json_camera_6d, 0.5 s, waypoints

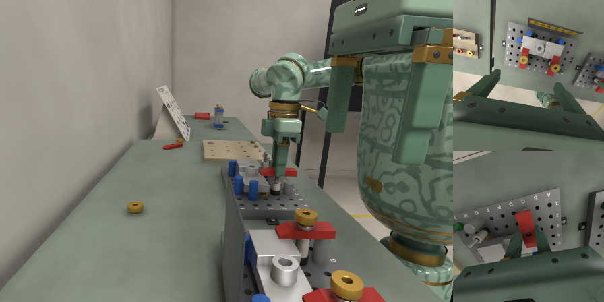R 119 41 654, -6 97 25, 10 26 -96, 25. L 134 -18 273, -5 96 26, -10 -27 96, 110. Base. Camera 269, 6 -97 -25
{"right": {"position": [0.119, 0.041, 0.654], "rotation": [0.994, 0.030, 0.109, 0.098, 0.255, -0.962], "gripper": 0.025}, "left": {"position": [0.134, -0.018, 0.273], "rotation": [-0.994, -0.023, -0.108, -0.098, -0.265, 0.959], "gripper": 0.110}, "base": [0.000, 0.000, 0.000]}

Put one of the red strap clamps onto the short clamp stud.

{"right": {"position": [0.119, 0.051, 0.657], "rotation": [0.994, 0.023, 0.106, 0.097, 0.251, -0.963], "gripper": 0.000}, "left": {"position": [0.134, -0.018, 0.273], "rotation": [-0.994, -0.023, -0.108, -0.098, -0.265, 0.959], "gripper": 0.110}, "base": [0.000, 0.000, 0.000]}
